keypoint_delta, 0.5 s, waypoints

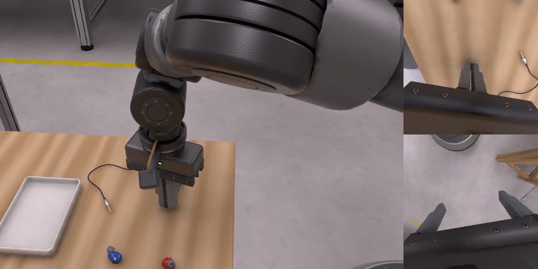R 264 365 796, 0 100 0, -76 0 -65, 110. L -56 520 458, 0 100 0, -93 0 37, 5. Camera 535, 0 64 77, 100 0 0

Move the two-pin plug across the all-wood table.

R500500500 L557488563508499505490499494
